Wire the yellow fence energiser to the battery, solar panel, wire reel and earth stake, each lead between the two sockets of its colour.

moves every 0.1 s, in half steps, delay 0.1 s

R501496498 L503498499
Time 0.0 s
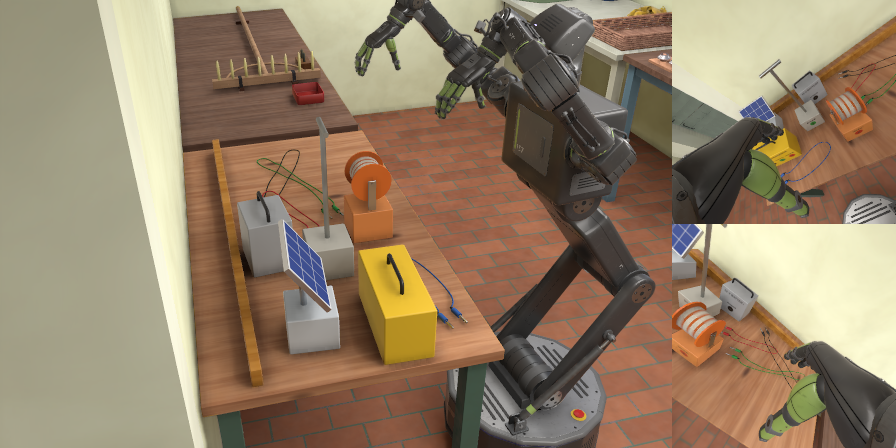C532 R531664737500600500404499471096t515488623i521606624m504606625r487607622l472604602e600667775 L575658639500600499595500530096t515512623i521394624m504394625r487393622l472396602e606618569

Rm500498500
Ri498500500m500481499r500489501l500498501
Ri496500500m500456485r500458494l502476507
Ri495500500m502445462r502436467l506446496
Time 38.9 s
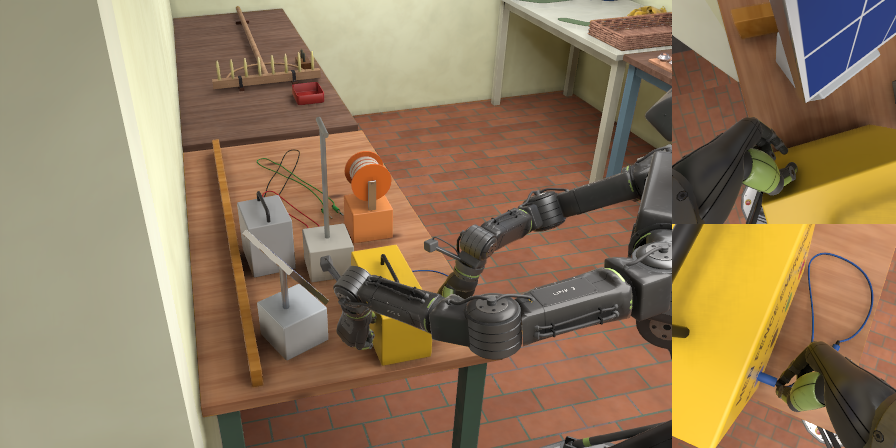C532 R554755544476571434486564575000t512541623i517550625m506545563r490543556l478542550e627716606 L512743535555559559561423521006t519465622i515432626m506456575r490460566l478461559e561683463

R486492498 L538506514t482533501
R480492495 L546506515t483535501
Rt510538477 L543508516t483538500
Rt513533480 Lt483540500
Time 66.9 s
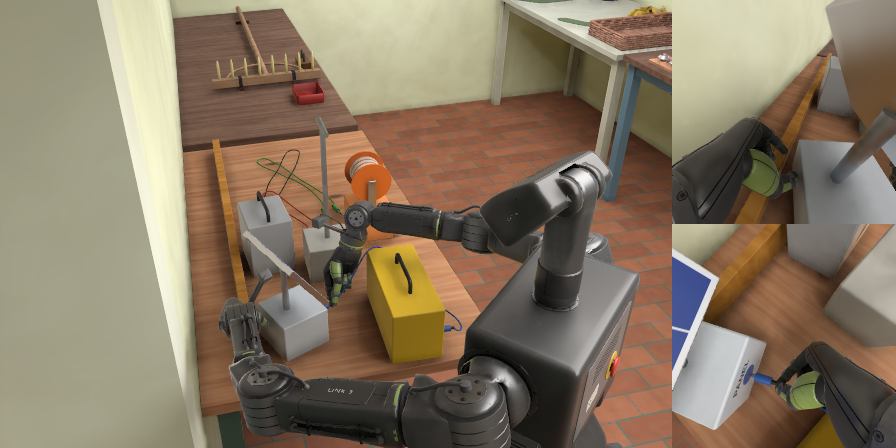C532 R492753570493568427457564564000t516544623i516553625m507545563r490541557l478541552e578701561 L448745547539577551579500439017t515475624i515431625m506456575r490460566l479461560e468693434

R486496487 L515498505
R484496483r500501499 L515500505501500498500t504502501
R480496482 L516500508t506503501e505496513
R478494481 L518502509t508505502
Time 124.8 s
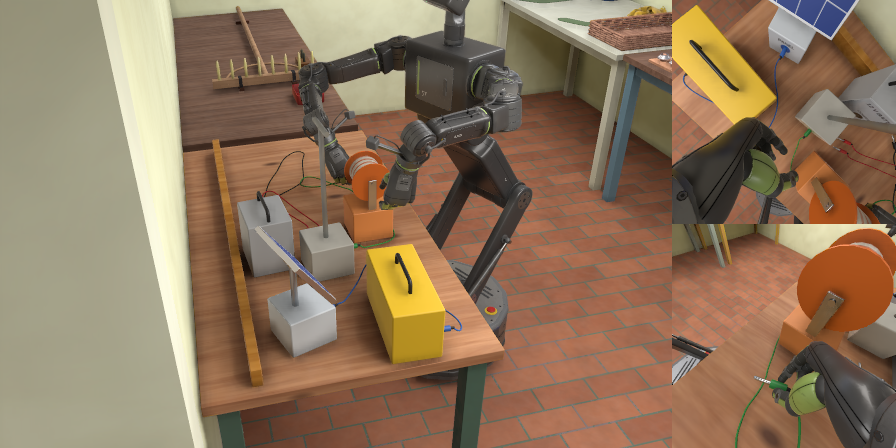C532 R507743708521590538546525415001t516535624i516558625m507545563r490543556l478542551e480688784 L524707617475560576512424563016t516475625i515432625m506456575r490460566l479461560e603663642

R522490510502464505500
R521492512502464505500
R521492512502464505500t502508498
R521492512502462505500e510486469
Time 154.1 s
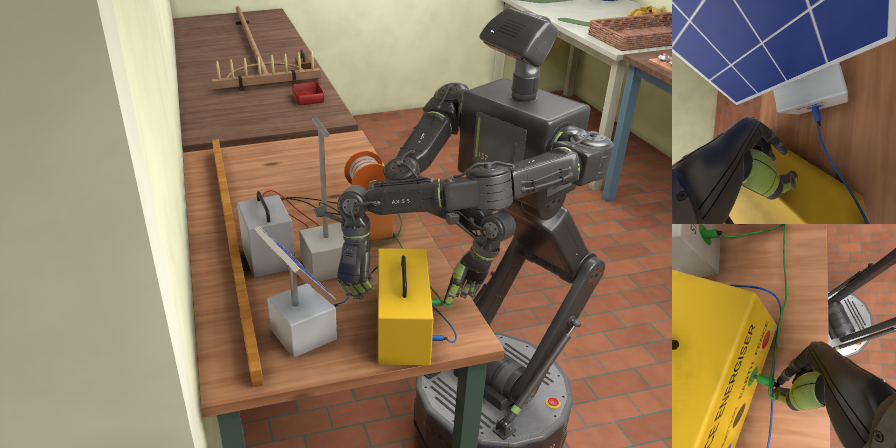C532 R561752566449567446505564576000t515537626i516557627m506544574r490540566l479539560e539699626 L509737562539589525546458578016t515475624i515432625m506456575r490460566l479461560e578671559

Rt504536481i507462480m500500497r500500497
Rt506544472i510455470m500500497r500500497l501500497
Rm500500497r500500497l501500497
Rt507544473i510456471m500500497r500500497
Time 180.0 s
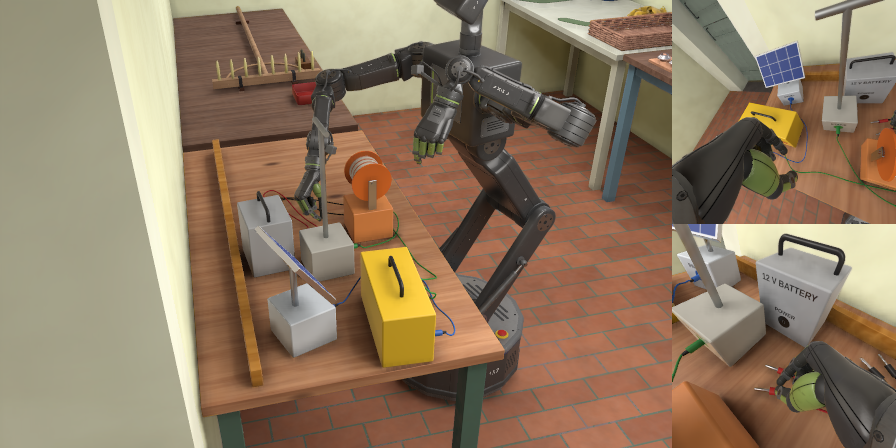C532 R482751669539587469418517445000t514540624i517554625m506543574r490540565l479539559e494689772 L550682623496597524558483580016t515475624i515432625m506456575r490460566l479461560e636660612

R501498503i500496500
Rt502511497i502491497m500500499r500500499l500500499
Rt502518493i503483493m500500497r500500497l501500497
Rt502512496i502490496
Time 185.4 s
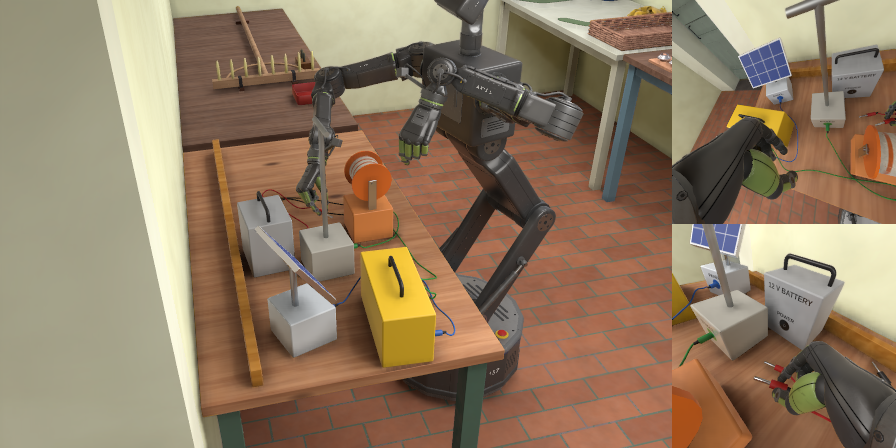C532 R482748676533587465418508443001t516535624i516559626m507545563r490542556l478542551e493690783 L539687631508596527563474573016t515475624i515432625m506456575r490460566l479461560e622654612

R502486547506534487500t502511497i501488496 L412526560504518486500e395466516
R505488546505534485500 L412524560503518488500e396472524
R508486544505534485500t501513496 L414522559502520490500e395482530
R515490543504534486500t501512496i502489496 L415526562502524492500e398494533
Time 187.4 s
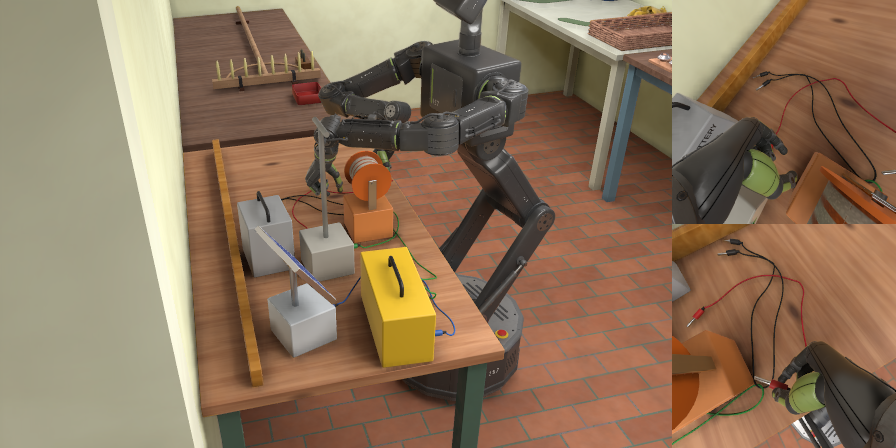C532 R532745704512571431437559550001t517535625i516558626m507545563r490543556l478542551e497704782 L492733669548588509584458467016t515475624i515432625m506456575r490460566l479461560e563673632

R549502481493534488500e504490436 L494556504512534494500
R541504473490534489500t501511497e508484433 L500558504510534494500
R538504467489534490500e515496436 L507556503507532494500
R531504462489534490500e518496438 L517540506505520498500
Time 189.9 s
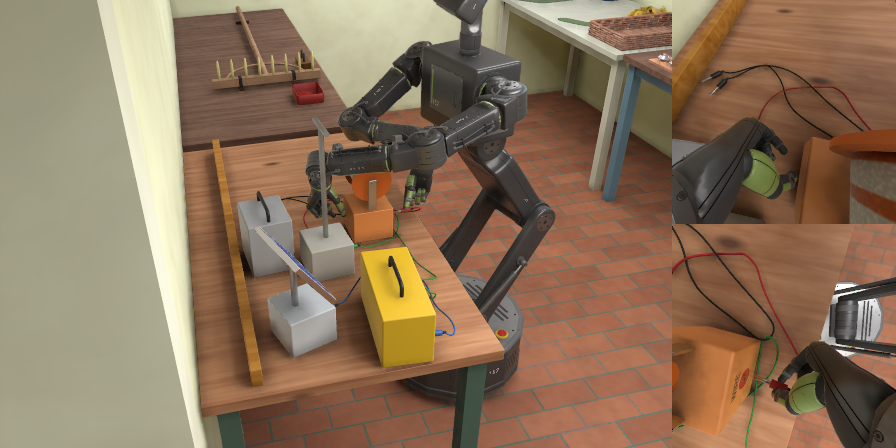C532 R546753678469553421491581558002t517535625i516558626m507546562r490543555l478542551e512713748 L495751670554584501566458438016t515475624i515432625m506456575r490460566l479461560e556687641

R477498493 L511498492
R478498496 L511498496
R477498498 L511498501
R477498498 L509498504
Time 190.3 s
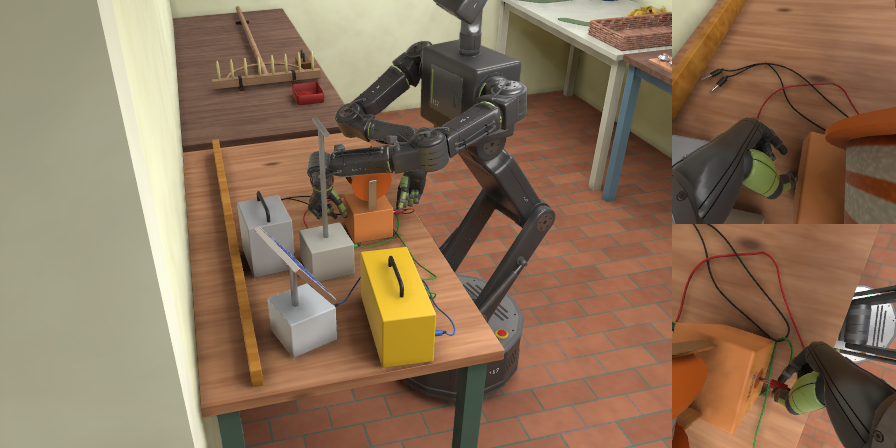C532 R541752676469551420486581557002t517535625i516558626m507546562r490543555l478542551e510711750 L496751669554584501566458438016t515475624i515432625m506456575r490460566l479461560e558687639

R475496497t501514496i502486496 L509498504
R473496496t502516495i503484494 L511498505t501502501
R474498494t504518494i503482493 L511498505t503503501
R485500495t503515495i502487495m500499501 L509500504t505505502
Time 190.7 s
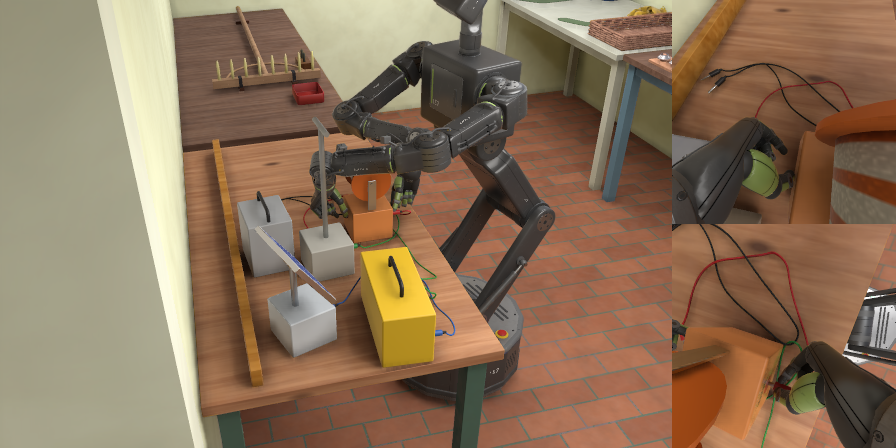C532 R536752676470551420486581557000t515538624i516555625m507546562r490543555l478542551e508709752 L498751669554584501566458438013t511472623i515432625m506456575r490460566l479461560e559687638

Rt501511496i502491497m500499502r500500501l501500501 Lt506506502
Rt501511495i502491496r500500502l501499501 Lt507506502
Rt501513495i502489496m500500502 Lt508507502
Rt499497501i499505502m500499507r500498507l500498506 L505500503t509507501
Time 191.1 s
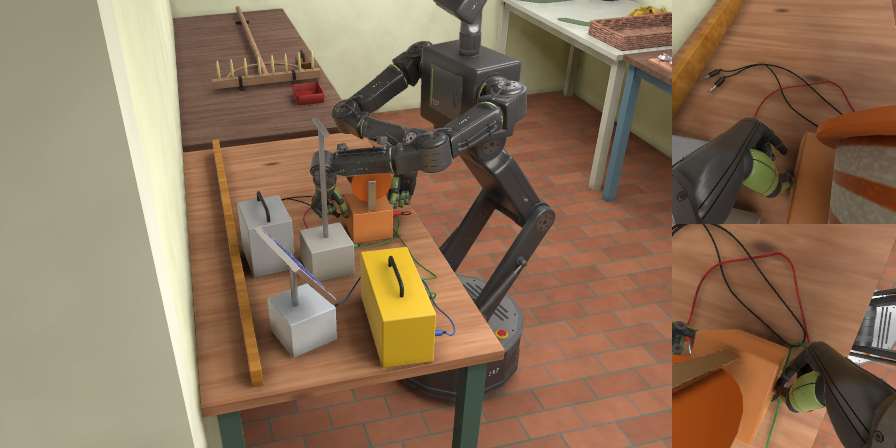C532 R534752675470551420486581557000t516541623i517551624m507545564r490543557l479542551e507709753 L498751669554584501566458438013t511472624i515432625m506456575r490460566l479461560e559687637

Rr500498506 L497500501t509508501
R499498502t499491501i498511501 L491500500t509509501
Rt499484500i498519500m499500505r500500502 L491498500t508508501
Rt499483500i498521500m500500502r500500502l500500502 L495498502
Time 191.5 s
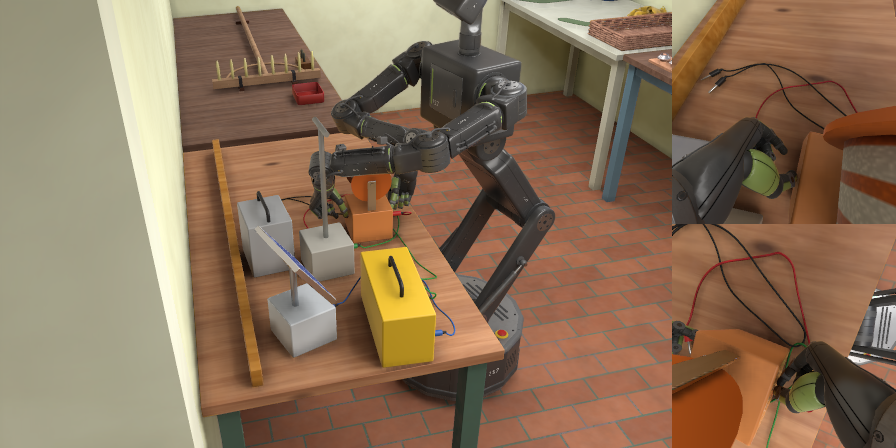C532 R534752675470551420486581557000t516538624i516554625m507544570r490541563l478540557e507709753 L496751669554584501566458438016t516475624i515432625m506456575r490460566l479461560e558687639

Rt500491500i499517499m500500502r500500502 L496498503t504505501
R503496504t500498500i500510499m500500501
R504490511i500505500r500499501l501500501 L499496502t501502501
R507482519i500497501r500499501
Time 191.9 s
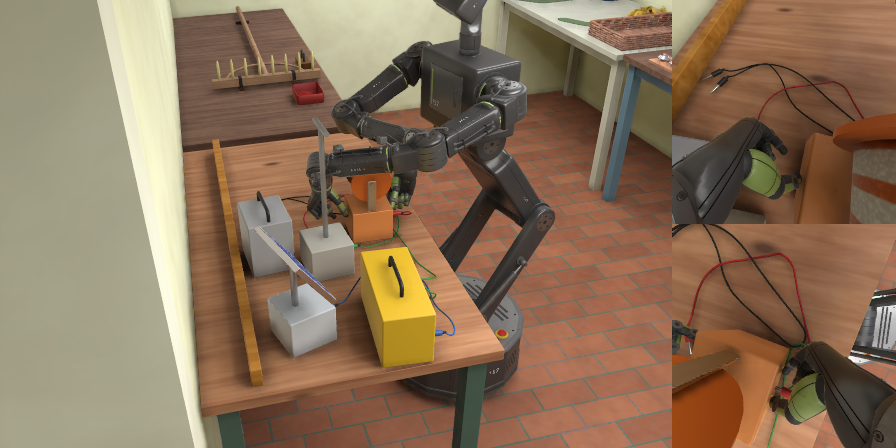C532 R534752675469551420486581557021t515523624i515576624m506543573r490541565l478540559e507709753 L495751668554584501566458438020t519479625i515432625m506456575r490460566l479461560e557687640

R517480524498504504500t500501500i500493501 Lt498500500
R528482524499506506500i500492501e504490482 Lt498498500
R531488519499506506500e505484476 Lt496497499
R524490514498506504500e506486478 Lt497496499
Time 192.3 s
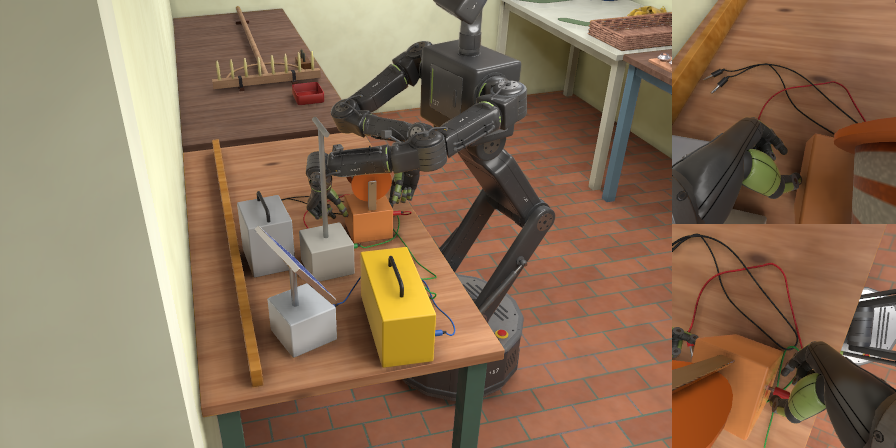C532 R537748679466550420485581557018t515524624i515572625m506543574r490540566l479540559e507707752 L495751669554584501566458438020t518479625i515432625m506456575r490460566l479461560e557687640

R514494509499504502500e503492488
hold
R501498503
hold
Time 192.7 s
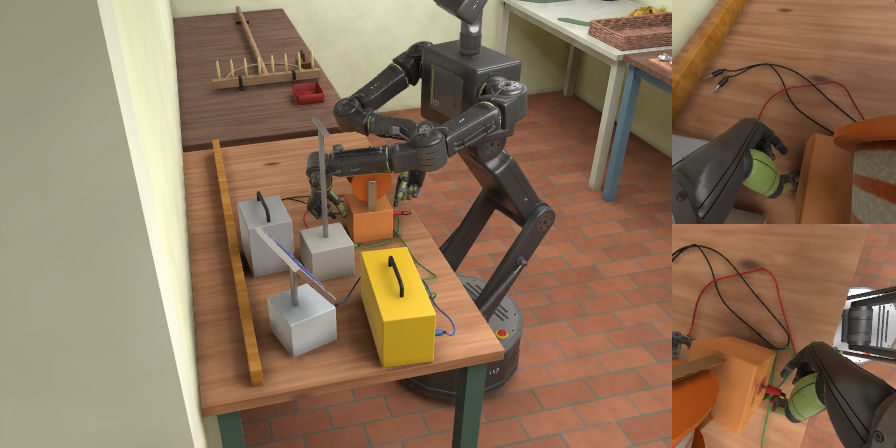C532 R540747681463549421485581557017t515525624i515570626m506543574r490540566l479540559e508705749 L495751668554584501566458438017t516476624i515432625m506456575r490460566l479461560e557687640

R504500502t500499500i500499500
R510506494502500496500t500505499i501492498r500500499l500500499
R516510485501500494500t500503500i500496500r500501500l500499500e514520493
R520514481501498494500t500509498i501490497m500500499r500500499l500500499e517524492
R518516480501498494500t500501501i500501501m500500501r500500501l500500501e516518490
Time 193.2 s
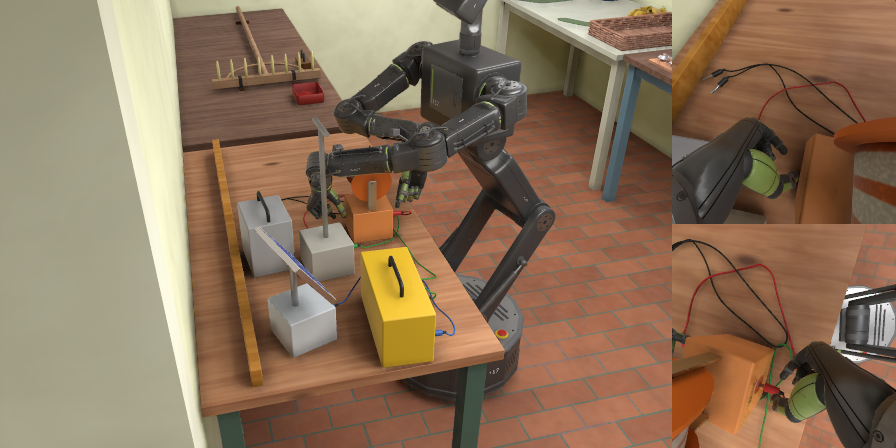C532 R542749679464550421487581557012t515527624i516565625m506543574r490540565l479539559e509707748 L495751668554584501566458438016t516476624i515432625m506456575r490460566l479461560e557687640

R511516481t500509498i501491498m500500499r500500499l500500499e514516493
R507514486t499496501i499504501m500500501r500500501l500500501e512518497
R503506493t500497501e507512499
hold
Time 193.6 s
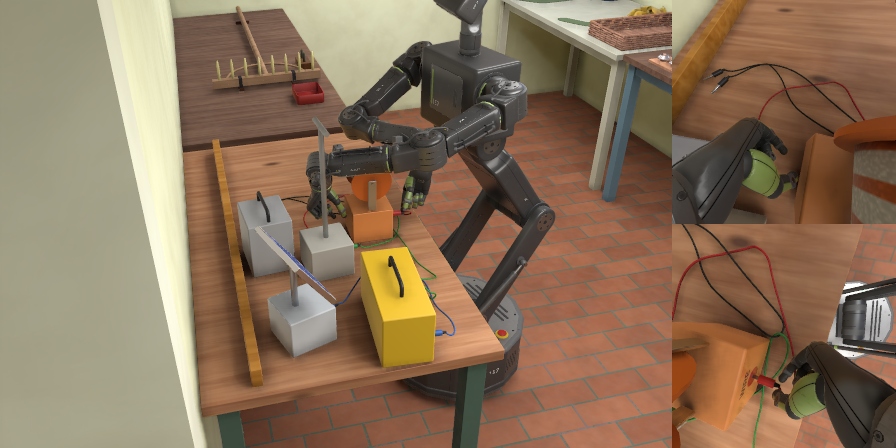C532 R545753675466552421489581558003t515533623i516559624m506543573r490540565l478539559e513711746 L495751668554584501566458438016t516476624i515432625m506456575r490460566l479461560e557687640

hold
R501498503t500506500i500497501
hold
Rt500506500i501496500
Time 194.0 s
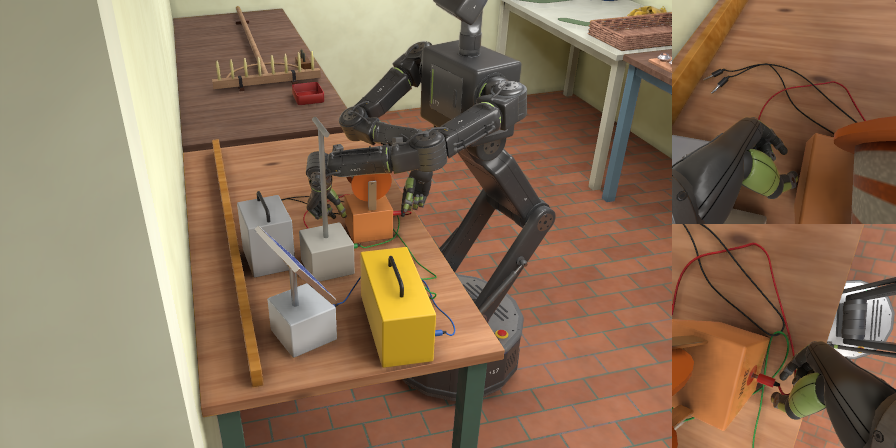C532 R545753675466552421489581558008t515531625i515564626m506543574r490540566l478539560e513712746 L495751668554584501566458438016t516476624i515432625m506456575r490460566l479461560e557687640

Rt500505500i501494500
Rt500505500i501494500
Rt500506500i500495500
Rt500507500i500494500
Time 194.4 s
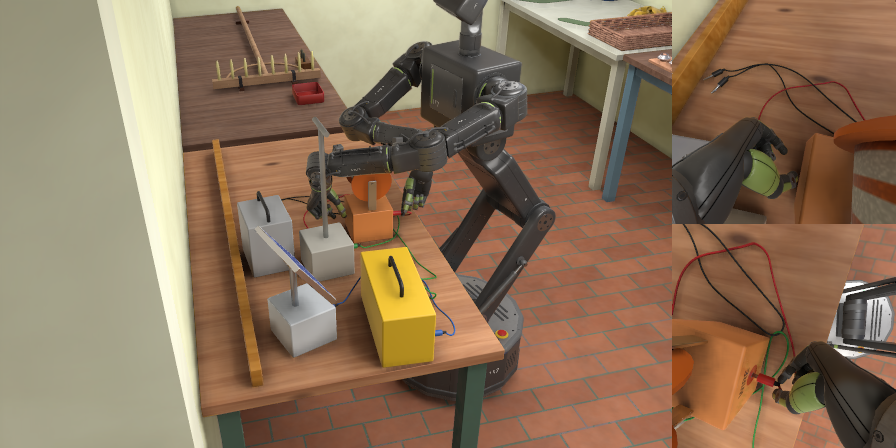C532 R545753675467552421489581558001t515535625i516558626m506543574r490540566l478539560e513712746 L495751668554584501566458438016t516476624i515432625m506456575r490460566l479461560e557687640

Rt501508499i500499499
Rt501509499i501497499
Rt503522492i504479492m500500498r500500498l501500499
Rt505536482i507464482m500500497r500500497l501500497
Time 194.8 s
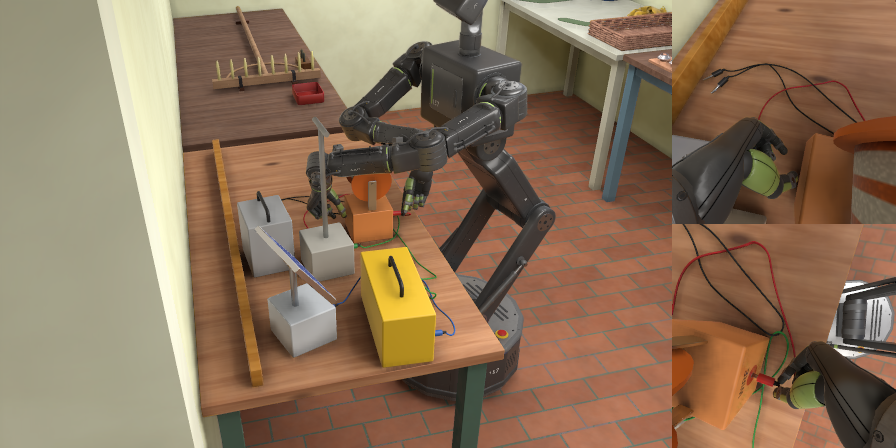C532 R545753675467552421489581558000t514538626i516558626m506543574r490540566l478539560e513712746 L495751668554584501566458438016t516476624i515432625m506456575r490460566l479461560e557687640

Rt507546471i508455470m500500497
Rt506545472i506456470m500500497r500500497l501500497
Rm500500497r500500497l500500497
Rt508538475i509460472m500500497r500500497
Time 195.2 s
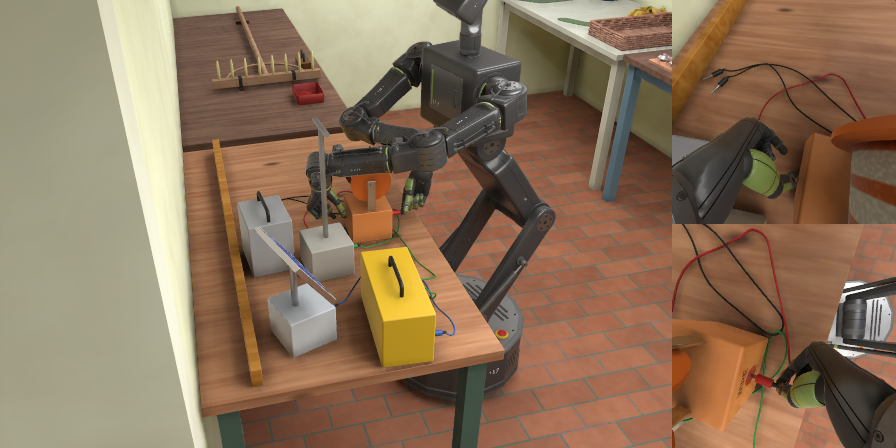C532 R545753675467552421489581558000t512547623i517552625m506544570r490540562l479539556e513712746 L495751668554584501566458438016t516476624i515432625m506456575r490460566l479461560e557687640

Rm500500497r500500497l500500498
Rm500500497r500500497l500501498
Rm500500497l500501498 L504498502
R499498502t509536477m500500497r500501498l500501498 L509498504
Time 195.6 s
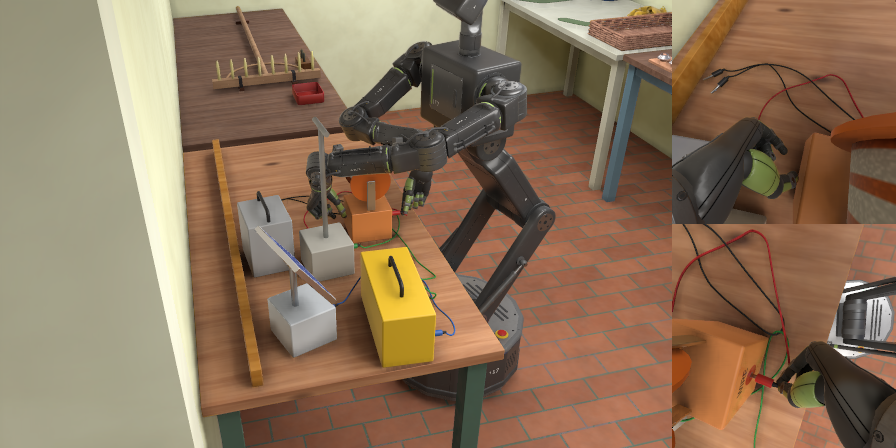C532 R545753675466552421489581558000t511549622i517552625m506544567r491540559l479540553e513712746 L495751668554584501566458438016t516476624i515432625m506456575r490460566l479461560e557687640

R496498500t511528482i506473480m500500497l500501498 L517498506
R489498499i504484487m500500498r499501499 L516498503
R485498499t511524485r499501499l500501499 L514498504
R483498499i504483487 L514500504
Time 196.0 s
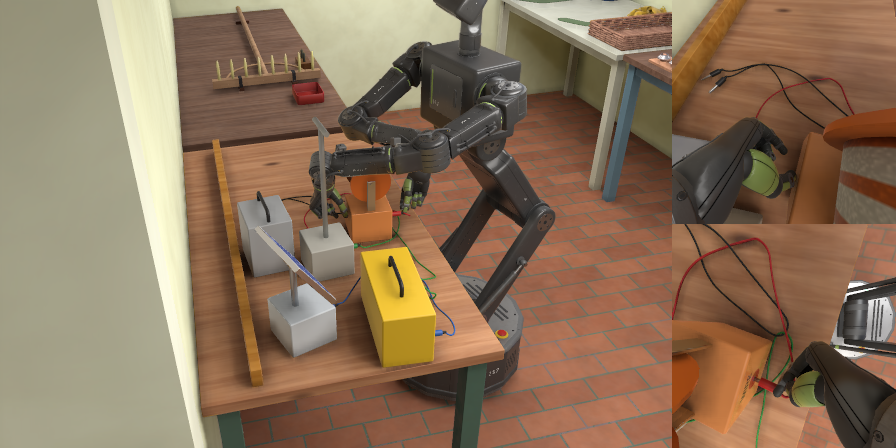C532 R543753674466552421489581558000t509558616i520533616m506546565r490541557l478541551e513712746 L497751669554584501566458438014t513473624i515432625m506456575r490460566l479461560e559687638

R481498498r500501499 L514500504t502503501
R480498500t510522486r500502499 L514500504t503504501
R485498499t509516491i503488491m500500498r500501498l500501498 L514500504
R491496500t507509495i502494496r500501498
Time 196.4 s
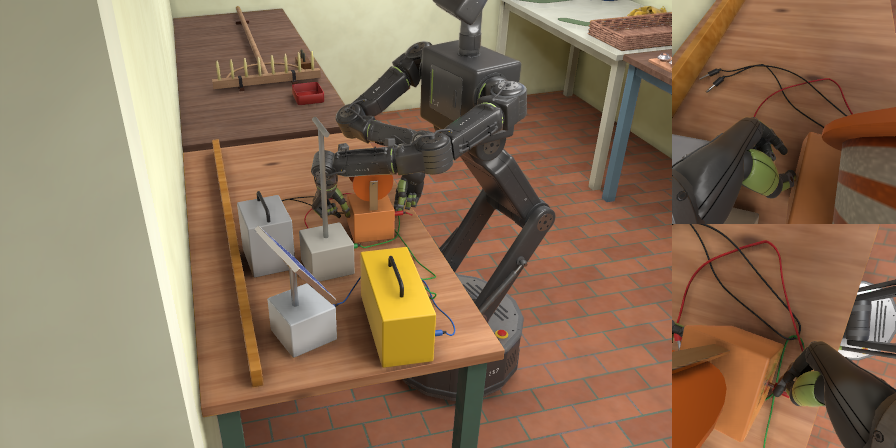C532 R539753673466552421489581558000t510559616i520534617m506547565r490542556l478542551e511711748 L499751669554584501566458438014t513473624i515432625m506456575r490460566l479461560e560687636

Rt506501499i500501501m500501498r500501498 Lt504505501
Rt507503499m500500498l500501499
Rt508507497i502496498m501499498l500500501 L504498502
Rt508504499i501498499m501498499r500501501 Lt503505501
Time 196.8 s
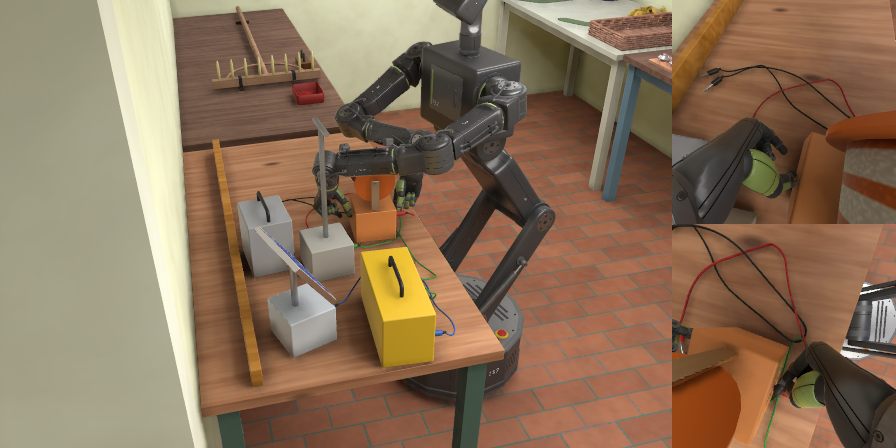C532 R538753673467552421489581558000t509556617i519537619m506548563r490543554l478543549e510710749 L500751669554584501566458438015t514474624i515432625m506456575r490460566l479461560e561687636

Rt508504499i501498499r500500501
Rt507499502i500503502m500499501r500500503l500499501 L499498502t503505501
Rt507488505i498514505m500498504r500496504l501498504 L496498500
Rt504471507i496527506m500497507r500497510l501498506 L494498499
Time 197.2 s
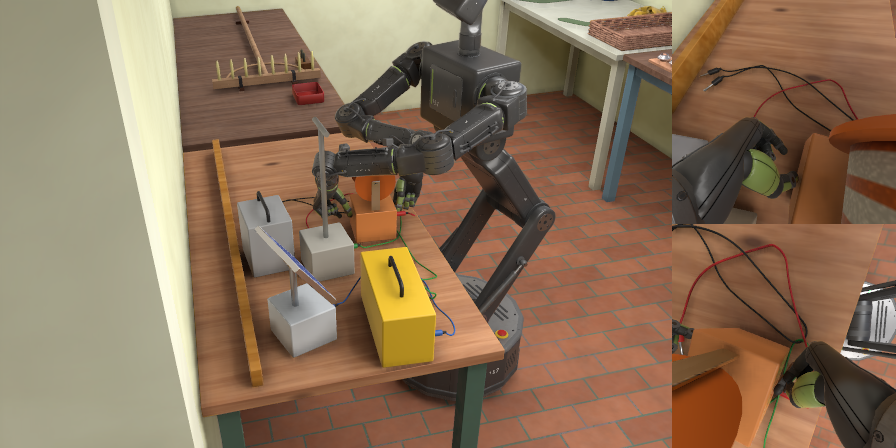C532 R538753673466552421489581558000t508555618i519538620m507547564r490543556l477542551e510710749 L499751669554584501566458438017t516476625i515432625m506456575r490460566l479461560e561687636

Rt505471506i497528505m500498506l501498505 L493496501
Ri496527505 L495496502t499499500
R501496503t506482503m500500502r500500502l500500502 L497498501t498497499
R503488512t503492501i499508501m500500502r500500501l500500502
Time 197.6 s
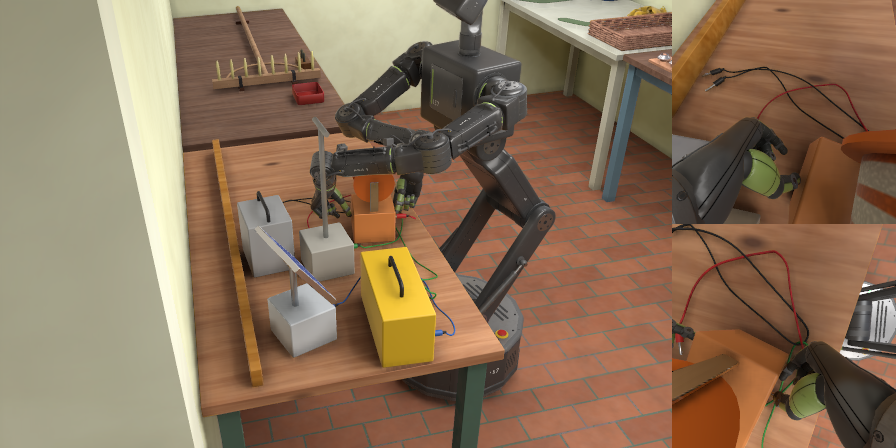C532 R538753673467552421489581558011t513528624i516566625m507544570r490540565l478540556e510710749 L498751669554584501566458438019t517478625i515432625m506456575r490460566l479461560e559688638

R509478524499504502500t501498500m500500502e491484500
R516478527499508506500i500501500m500500502e498484490 Lt499499500
R522482524499508506500i500499500l500500501
R518488513498506504500i500498500m500500502
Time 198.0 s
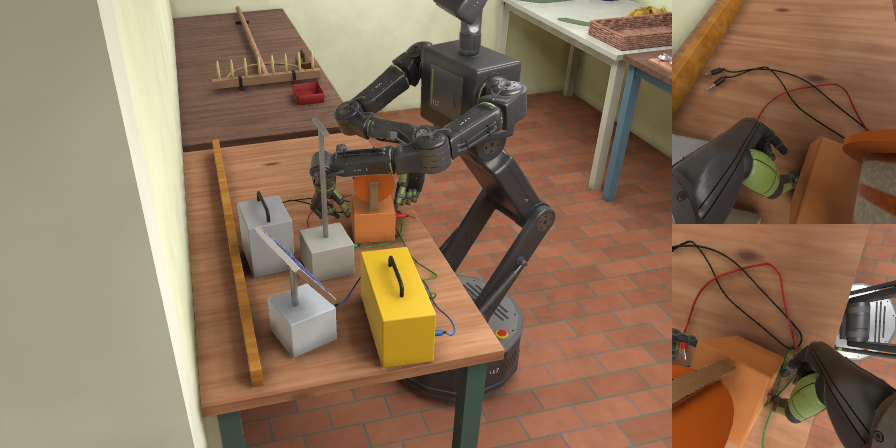C532 R540749678462550422489581558018t515524624i515570625m507544573r490540566l478540558e509708748 L498751669554584501566458438016t515476624i515432625m506456575r490460566l479461560e559688638

hold
Rm500499501
Rl501499501
R503498504
R514500504
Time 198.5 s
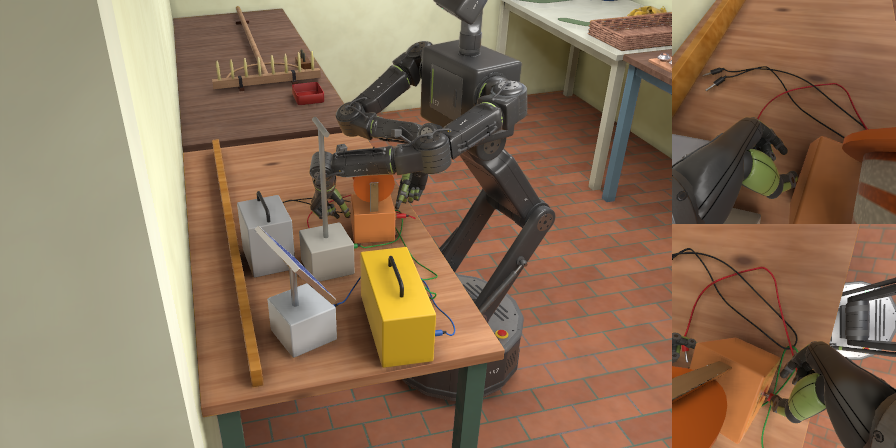C532 R541748679460550423490581557016t515525624i515569626m507543574r490540566l478540559e511708747 L498751669554584501566458438016t515475624i515432625m506456575r490460566l479461560e559688638

R523500507
R519498507
hold
hold
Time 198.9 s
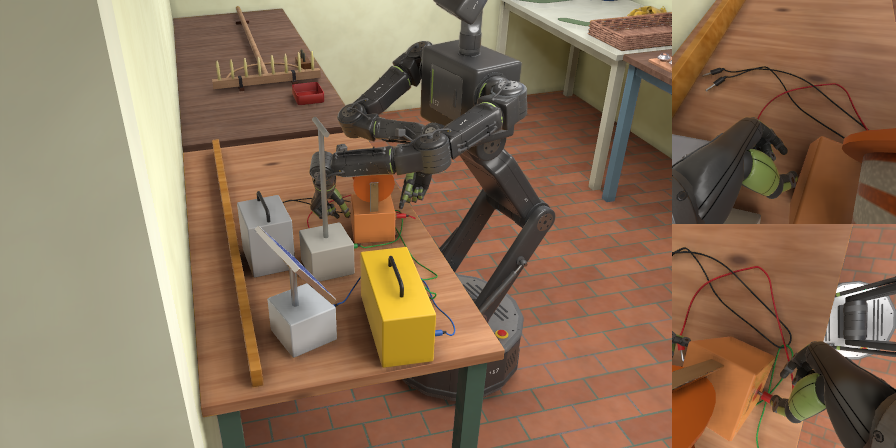C532 R545748679460550423489581557016t515525624i515569626m507543574r490540566l479539560e512709745 L498751669554584501566458438016t515475624i515432625m506456575r490460566l479461560e559688638

hold
hold
R509500486501504498500i500499500
R516502472502510496500t501506499i501493499m500500499r500500499l500500499
R520504463500510496500t500503500i499497500m499500500r499500500l500501500
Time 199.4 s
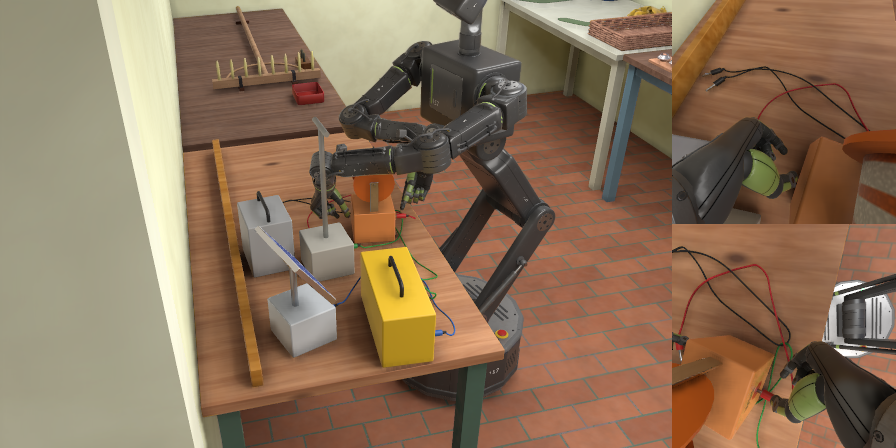C532 R546749677459550424492581558016t515525624i515568626m507543574r490540566l479539560e513710744 L498751669554584501566458438016t515475624i515432625m506456575r490460566l479461560e559688638

R518508462500510496500t501509498i501490497m500500499r500500499l500500499
R512512470t500498500i499500500m500500501r500500501l500500501
R505514480t500499501i500502501
R502508492
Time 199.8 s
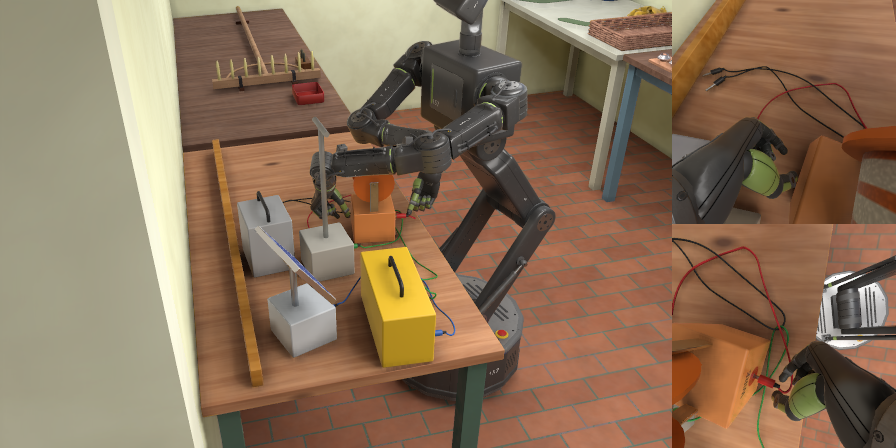C532 R549751670456552427497581559008t515530623i516562624m507543574r490540566l479539559e519711738 L498751669554584501566458438016t515475624i515432625m506456575r490460566l479461560e559688638

hold
R501498503
Rt500506500i500493500
hold
Rt500506500i501493500
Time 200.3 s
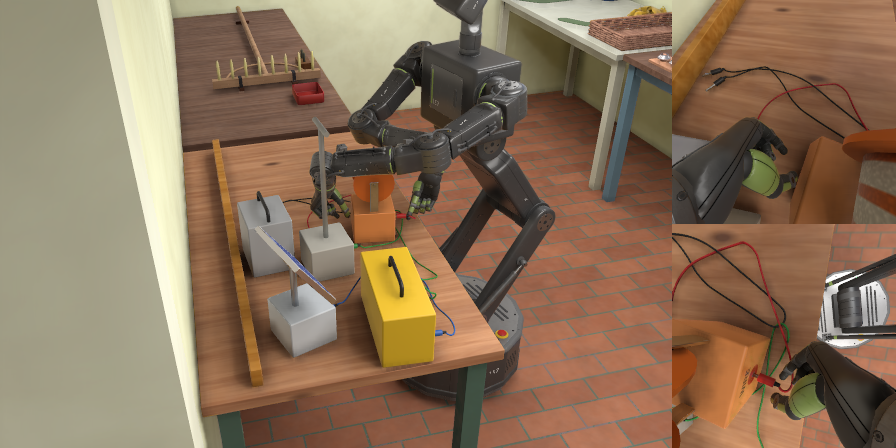C532 R549752669456552426497581559010t515529625i515564626m507543574r490540567l479539560e520711737 L498751669554584501566458438016t515475624i515432625m506456575r490460566l479461560e559688638

Rt500505500i501493500
Rt500505500i501493500
Rt500505500
Rt500505500i500498499
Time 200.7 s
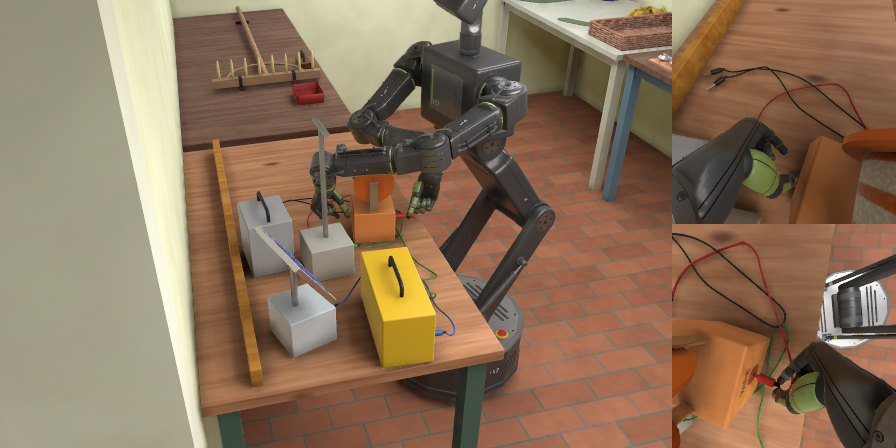C532 R549752669456552426497581559000t515536625i516556627m507543574r490540567l479539560e520711737 L498751669554584501566458438016t515475624i515432625m506456575r490460566l479461560e559688638

Rt500507499
Rt500508499
Rt501511497i502489497r500500499l500500499
Rt503525489i505472488m500500497r500500497l500500498
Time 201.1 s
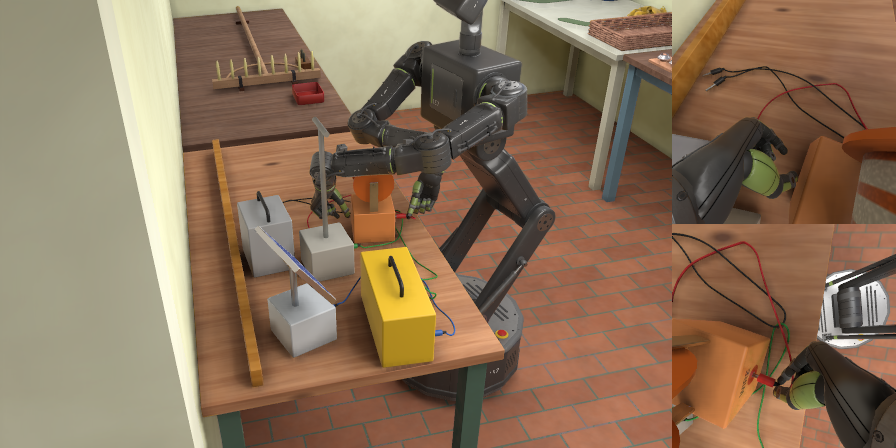C532 R549752669456552426497581559000t515539625i516557627m507543575r490540567l479539560e520711737 L498751669554584501566458438016t515475624i515432625m506456575r490460566l479461560e559688638

Rt506539478i509458476l501500497
Rt507544473i510455470m500500497r500500497
Rm500500497r500500497l501501497
Rt507544473m500500497r500500497
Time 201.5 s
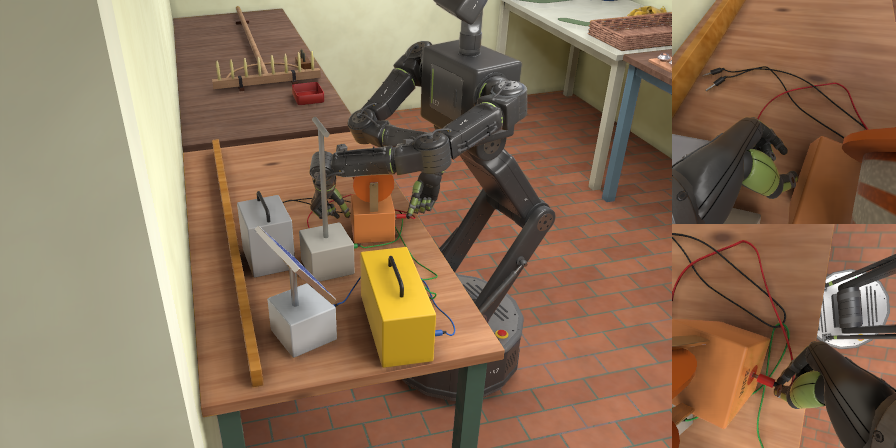C532 R549752669456552426497581559000t514540625i516555626m507543572r490540564l479539557e520711737 L498751669554584501566458438016t515475624i515432625m506456575r490460566l479461560e559688638

Rm500500497r500500497l501500498 L503498504
R499498502m500500497r500500497l500500498 L510496507
R495498502i510456471m500500497l500500498 L520496509
R490498502m500500497r500501497l500500498 L518498509
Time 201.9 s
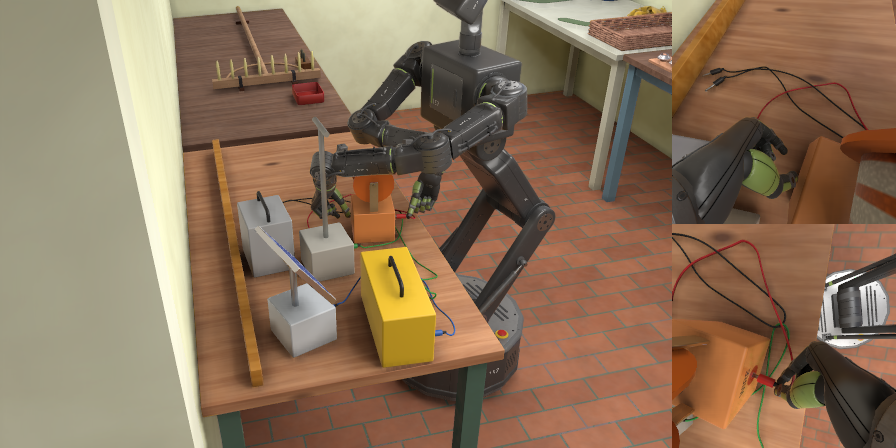C532 R549752669456552426497581559000t514541625i516555626m507543568r490540560l479540554e520711737 L498751669554584501566458438016t515475624i515432625m506456575r490460566l479461560e560688637

R484498501m500500497l500501498 L513498506e505496494
R478498500i510455470 L511500505t503504501e505492494
R475498501t507542475i510457473m500501498r499501499 L512502503t505506501e505496494
R475498501t506538479i509461477l500501499 L514502502t506508502e508502493
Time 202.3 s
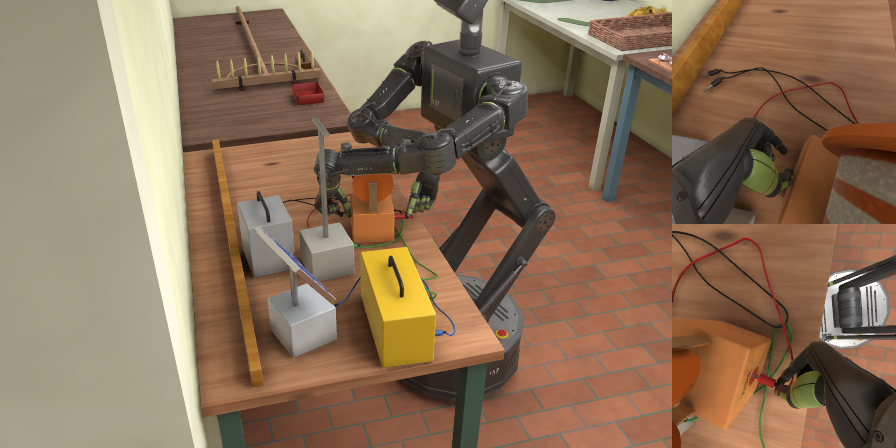C532 R547752669457552426497581559000t514541625i516555626m507543564r490541557l479541552e519711738 L500750670554584501566458438010t511469623i515432625m506456575r490460566l479461560e561686635

R473498501t505533483i507465482m500501500r500502500l500501500 L516502503t508511502
R475498501t504530486i506469485m500500501 L518502504t510513503
R475498501t505532485i507468484r500501501l501500501 L518504504t511516503
R475498501t505534484i507467483m500500501 L518504504t513519504
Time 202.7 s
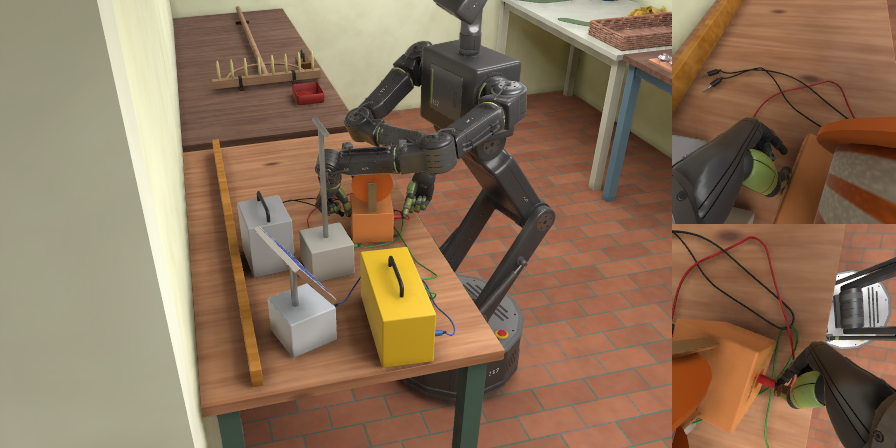C532 R544752669458552426497581559000t514540625i516554626m507544564r490542557l478542552e517710740 L501750670553585501566459438006t509465621i515432625m506456575r490460566l479461560e562686634

Rt507533484m500500501 Lt515522505
Rt507525488i505476487l500499501 Lt516525505
Rt511518494i501493496m500499502r500499501 Lt514524503
R489502504501504503500t512516495 L513504502t514524502
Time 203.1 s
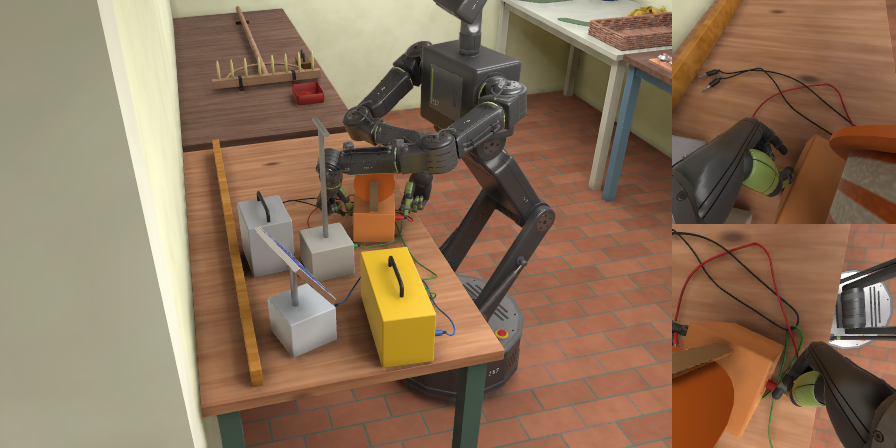C532 R543752668458552426497581558000t505554619i521529615m506546564r490543558l479541553e516710740 L502750670554584501566458438009t513468623i515432625m506456575r490460566l479461560e562686633

R496498503t508490506i496522511 Lt509517501
Rt508489504m500498505r500499503l501499503 L507498503498500499500
Rm500497506r500499505l501499504 L507498503t506516501
Rt508492503m500499504r500500502l500499502
